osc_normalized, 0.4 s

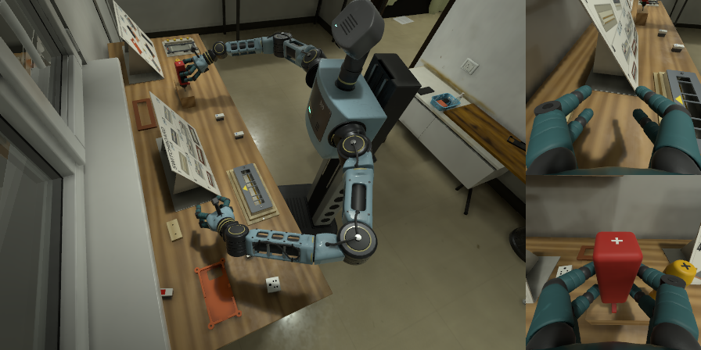R 644 -485 167, 87 24 -43, 28 -96 2, 35, tips 19 -24 129, 19 27 131, -19 27 131, -19 -24 130. L 520 262 149, 36 -77 -53, -91 -42 0, 57, tips 19 37 131, 19 -37 131, -19 -38 131, -19 37 131. Base. Camera 462 680 933, -15 -56 -81, -99 13 9

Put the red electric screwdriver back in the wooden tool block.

[0.000, 0.000, 0.000, 0.008, 0.006, 0.000, 0.07, 0.000, -0.178, 0.040, 0.000, 0.255, 0.071, 0.000, 0.255, 0.070, 0.000, -0.241, 0.060, 0.000, 0.000, 0.000, 0.000, 0.000, 0.000, -0.02, 0.000, 0.000, 0.000, 0.000, 0.000, 0.000, 0.000, 0.000, 0.000, 0.000, 0.000, 0.000, 0.000, 0.000, 0.000]
